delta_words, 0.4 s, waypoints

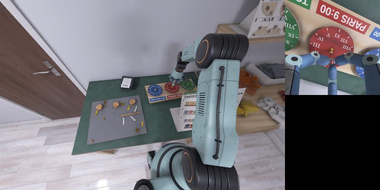R 272 631 553, -1 100 -1, -100 -1 -7, 14, tips 0 -15 132, 13 7 132, -13 7 132. Base. Head -7 56. Camera 734, 0 83 56, 100 0 0

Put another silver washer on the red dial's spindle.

R right 1 down 7 away 1 cw 2 close 14t500502499i497499498m503499498
